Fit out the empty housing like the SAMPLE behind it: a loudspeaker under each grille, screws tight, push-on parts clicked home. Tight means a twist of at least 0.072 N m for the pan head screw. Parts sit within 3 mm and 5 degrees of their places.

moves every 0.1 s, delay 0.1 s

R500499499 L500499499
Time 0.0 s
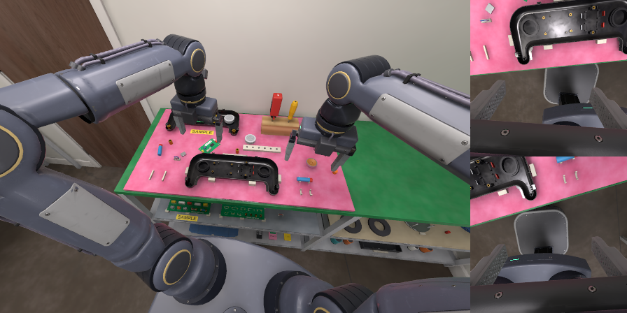C552 R547596319500600500596500471110e576532247 L471598346500600500596500471110e429533280

B503500506
B511501521
B520503538
B526504549
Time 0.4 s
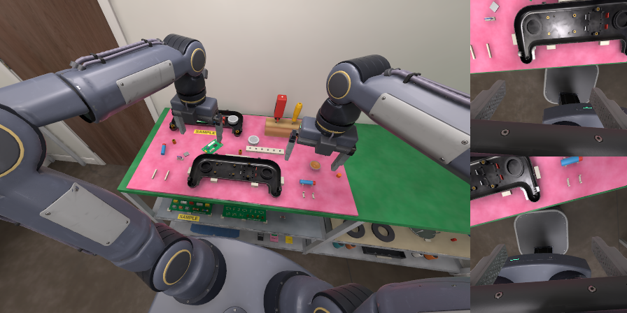C552 R547596320500600500596500471110e576532246 L471598347500600500596500471110e430533281

B527504551
B524503545
B514502528
R500499496
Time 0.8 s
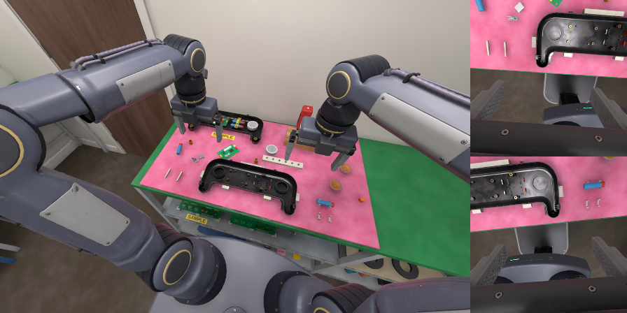C552 R547597319500600500596500471110e576532244 L471598346500600500596500471110e429533279

hold
hold
hold
hold
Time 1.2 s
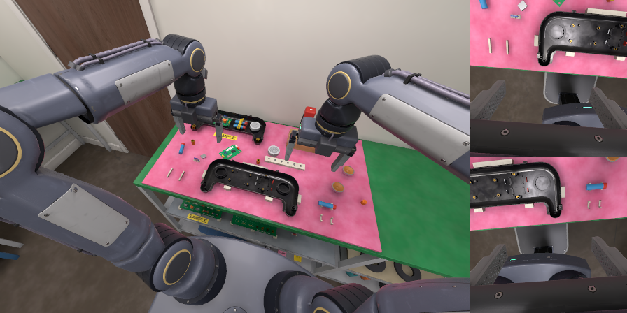C552 R547596319500600500596500471110e576532247 L471598346500600500596500471110e429533280

hold
hold
R504507498500500500489 L502506503500502500488
R510516499500500500477 L505516510500504500477
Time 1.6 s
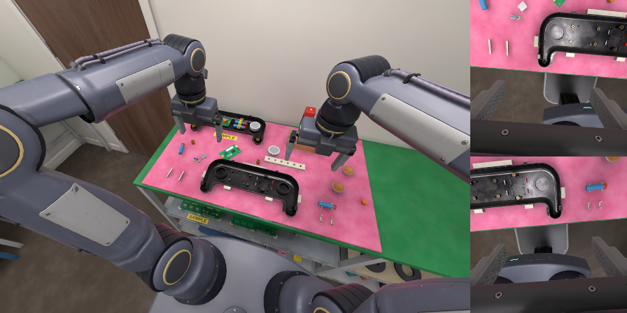C552 R547597319500600500596500471110e576532247 L471598347500600500596500471110e429533280

R518528500 L509528518500507500500
R523537500500500500466 L511536523500509500465
R526542499 L512540525500511500500
R526541499 L512540526501511500500
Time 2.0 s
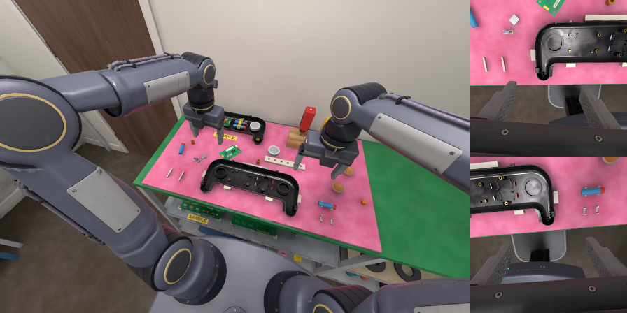C552 R555611320500600500596500471087e577532247 L475612355500600499592500460075e434533289

R526541499 L512540526501511500500
R526541499 L512540525501510500500
R526542499 L512541526501510500500
R525540499 L512540526501511499500
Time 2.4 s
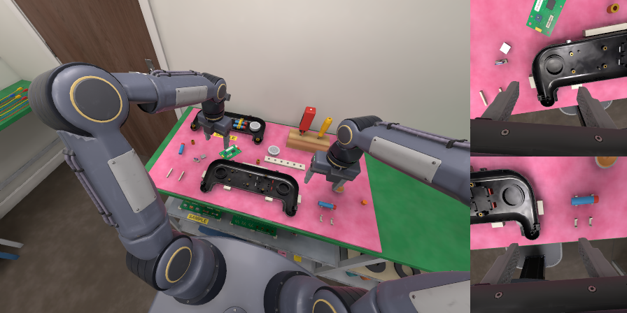C552 R568631320500600499596500471076e580534253 L481632368500600500583500444075e443539309

R525541499 L511540525500511500500
R525541499 L512540525500511500500
R526541500 L512541526501511500500
R525540500501499500500 L512540526501510500500
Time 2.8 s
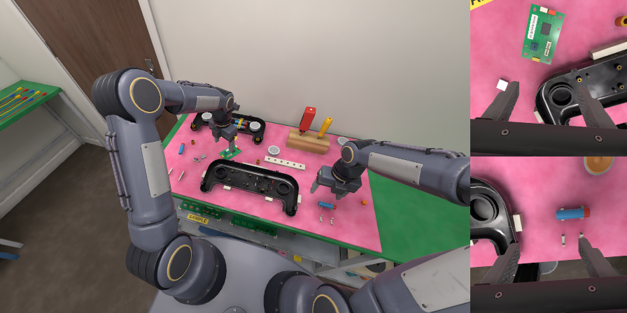C552 R578648320500600499596500471076e582537260 L486648379500600499573500432075e448547321

R524538499 L511536524501509499500
R521534499 L510533521501509499500
R515524499 L507524515501507500500
R509515499 L504514509500504500500
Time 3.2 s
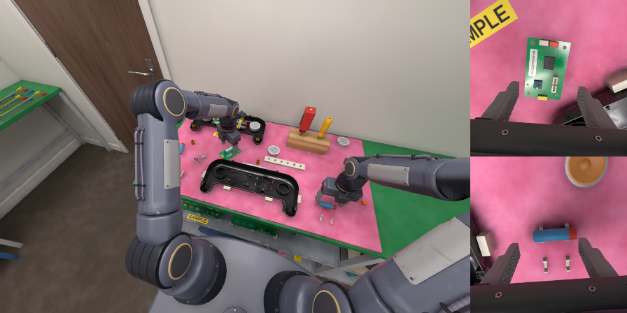C552 R588664319500600500596500472076e587543270 L490664389500600500563500422075e454560333

R505507499 L502506504
hold
hold
hold
hold
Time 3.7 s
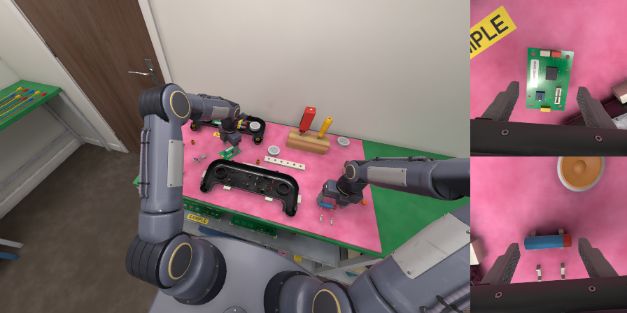C552 R590667320500600500596500472076e589545272 L491667391500600500561500421075e456564336

hold
R499498499 L499498498
hold
hold
hold
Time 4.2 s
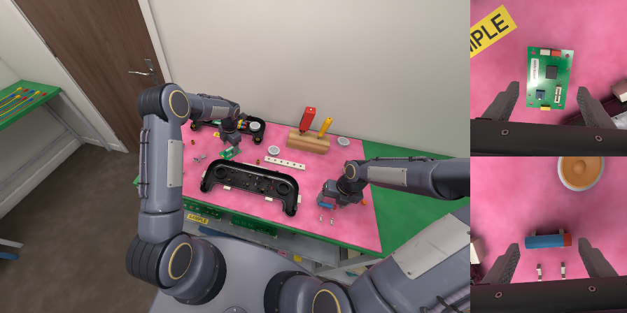C552 R589666319500600500596500472076e589545272 L491666390500600500561500421075e456563336

R499503499
R499506499
R500507499
R500505499
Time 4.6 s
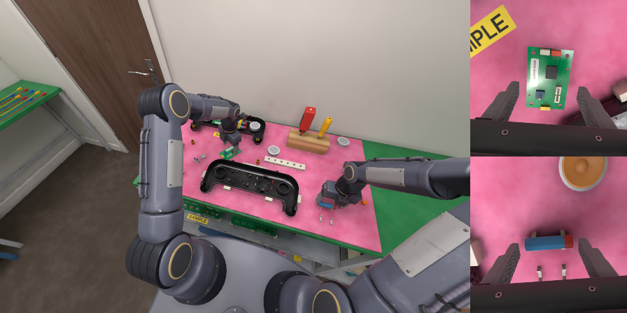C552 R589668319500600500596500472076e589546273 L491666390500600500561500421075e456563336

R500503500
hold
hold
R500499499500500500477
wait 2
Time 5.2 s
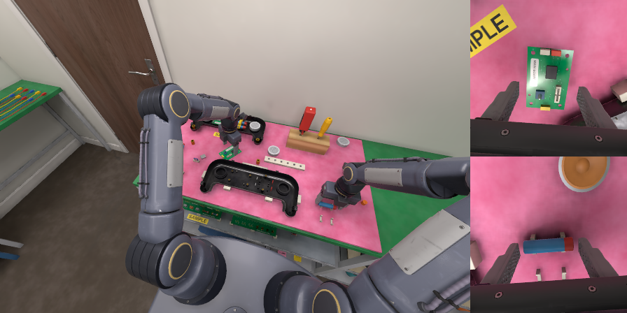C552 R589670320500600500596500472076e589547274 L491667390500600500561500421075e456563336

hold
hold
hold
R499498499
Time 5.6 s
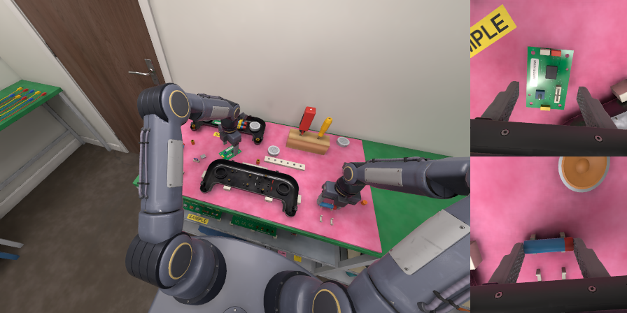C552 R589670320500600500596500472064e589547274 L491667390500600500561500421075e456563336

R499490499
R498481499
R491481502
R480485506
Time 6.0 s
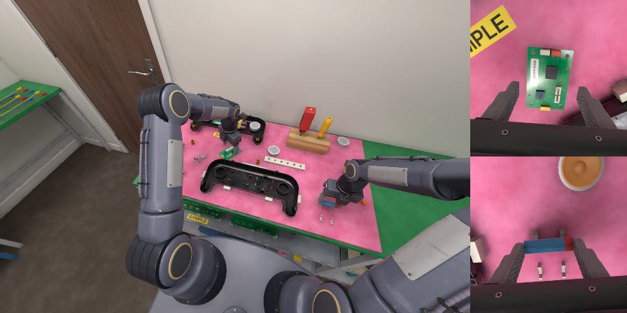C552 R589664320500600500596500472064e588545272 L491666390500600500561500421075e456563336

R466487511
R454488514
R448491516
R448494516
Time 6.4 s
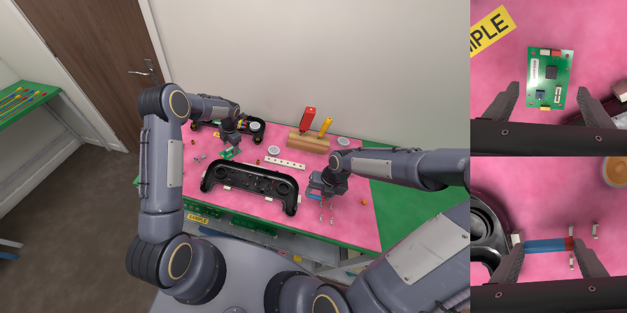C552 R573659325500600500596500472064e582542273 L491667390500600500561500421075e456563336

R448498516
R449501516
R450502516
R449504516
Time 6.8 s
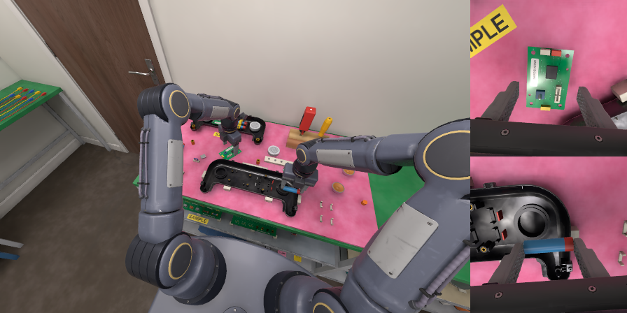C552 R547659334500600500596500472064e569544284 L491667390500600500561500421075e456563336

R453506514
R458506513
R469506509
R480506505
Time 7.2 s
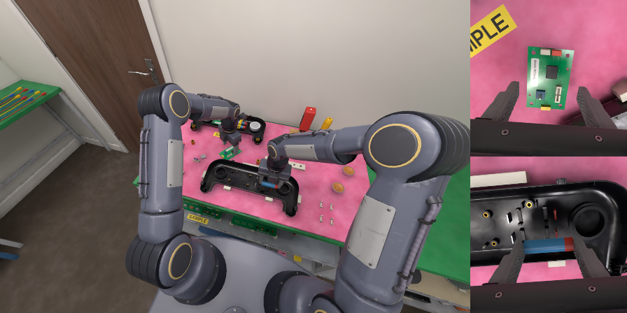C552 R531662339500600500596500472064e560547290 L491667390500600500561500421075e456563336

R491504502
hold
hold
hold
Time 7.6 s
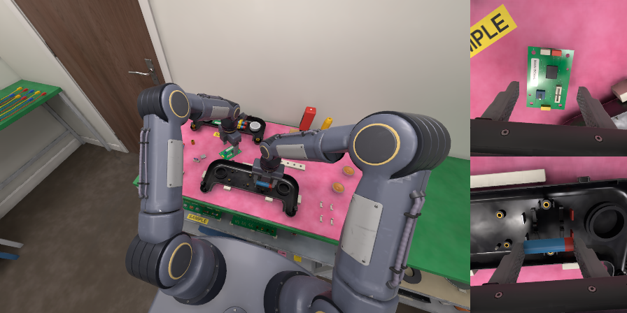C552 R527663340500600500596500472064e556549293 L491667390500600500561500421075e456563336

hold
hold
R501499499
hold
R501499498
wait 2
R500503500e502504505
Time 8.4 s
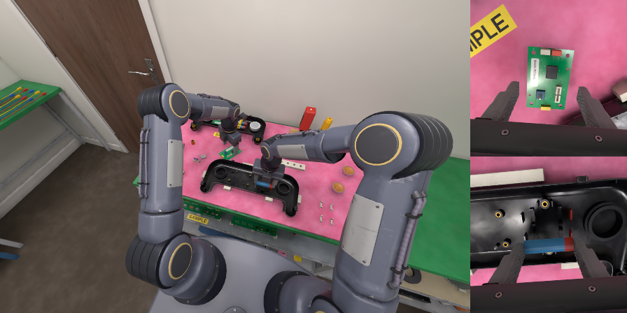C552 R527663340500600500596500472064e556549293 L491667390500600500561500421075e456563336

R500507500e501506507
R500509500e499506507
R500507499e498505505
R501505499e499504504
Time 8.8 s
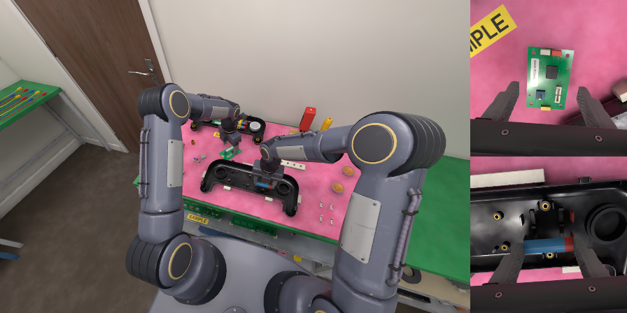C552 R527666340500600500596500472064e556550295 L491667390500600500561500421075e456563336

R501504499e499504503
Re500503503
hold
hold
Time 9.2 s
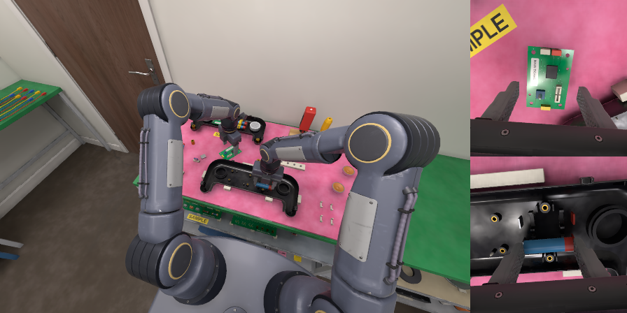C552 R527667341500600500596500472064e556551296 L491666390500600500561500421075e456563336

hold
R500505499 L500507500
R500509499 L500514500
R500511499 L500516500
